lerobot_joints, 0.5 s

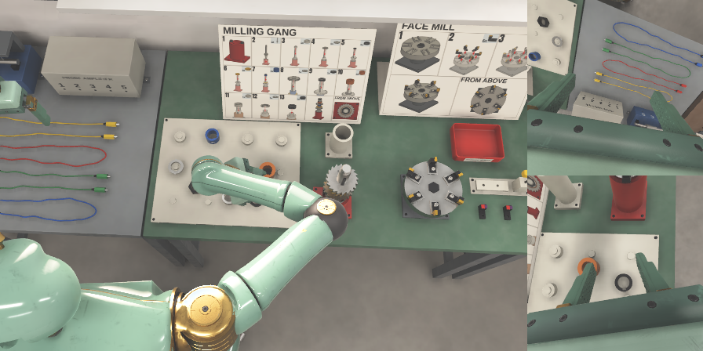R joints 77 55 -93 120 109 -147 25, 408 -355 120, 11 -60 -79, -99 -17 -1, 59. L joints 135 28 -109 85 163 -116 91, 481 156 415, 0 0 -100, 0 100 0, 110. Torso joints 357. Base. Camera 11 -350 1301, 34 0 -94, -5 -100 -1
{"right_j1.pos": 77.4, "right_j2.pos": 54.8, "right_j3.pos": -92.6, "right_j4.pos": 120.4, "right_j5.pos": 109.3, "right_j6.pos": -146.5, "right_j7.pos": 24.5, "right_grip.pos": 54, "left_j1.pos": 135.5, "left_j2.pos": 28.4, "left_j3.pos": -109.3, "left_j4.pos": 84.9, "left_j5.pos": 162.5, "left_j6.pos": -116.2, "left_j7.pos": 90.8, "left_grip.pos": 100, "t1.pos": 357.1, "forward.pos": 0.0, "left.pos": 0.0, "turn_left.pos": 0.0}

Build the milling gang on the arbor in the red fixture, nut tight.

{"right_j1.pos": 71.0, "right_j2.pos": 46.5, "right_j3.pos": -95.0, "right_j4.pos": 108.7, "right_j5.pos": 104.5, "right_j6.pos": -139.6, "right_j7.pos": 31.0, "right_grip.pos": 54, "left_j1.pos": 135.6, "left_j2.pos": 28.5, "left_j3.pos": -109.3, "left_j4.pos": 84.9, "left_j5.pos": 162.7, "left_j6.pos": -116.3, "left_j7.pos": 90.8, "left_grip.pos": 100, "t1.pos": 356.5, "forward.pos": 0.0, "left.pos": -0.1, "turn_left.pos": 0.0}
